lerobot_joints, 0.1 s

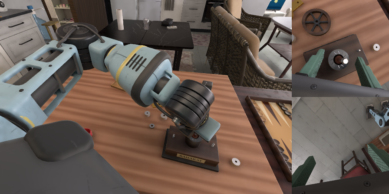R joints 136 34 56 132 63 97 8, 14 -527 1052, 0 0 -100, 0 100 0, 110. L joints 126 35 -99 125 -119 79 86, 489 94 926, 50 -9 -86, -16 -99 0, 66. Torso joints 385. Base. Head 40 42. Camera 186 53 1294, 57 47 -67, 64 -77 0
{"right_j1.pos": 136.4, "right_j2.pos": 34.2, "right_j3.pos": 56.3, "right_j4.pos": 132.3, "right_j5.pos": 63.4, "right_j6.pos": 96.5, "right_j7.pos": 7.5, "right_grip.pos": 100, "left_j1.pos": 125.6, "left_j2.pos": 34.5, "left_j3.pos": -99.5, "left_j4.pos": 125.5, "left_j5.pos": -119.1, "left_j6.pos": 78.5, "left_j7.pos": 86.4, "left_grip.pos": 60, "t1.pos": 385.1, "forward.pos": 0.0, "left.pos": 0.0, "turn_left.pos": 0.0, "pan.pos": 39.7, "tilt.pos": 42.0}

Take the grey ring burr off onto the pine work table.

{"right_j1.pos": 136.5, "right_j2.pos": 34.3, "right_j3.pos": 56.2, "right_j4.pos": 132.2, "right_j5.pos": 63.4, "right_j6.pos": 96.6, "right_j7.pos": 7.5, "right_grip.pos": 100, "left_j1.pos": 122.5, "left_j2.pos": 34.0, "left_j3.pos": -102.6, "left_j4.pos": 124.7, "left_j5.pos": -124.3, "left_j6.pos": 76.5, "left_j7.pos": 88.0, "left_grip.pos": 60, "t1.pos": 384.5, "forward.pos": 0.0, "left.pos": 0.0, "turn_left.pos": 0.0, "pan.pos": 39.6, "tilt.pos": 42.0}
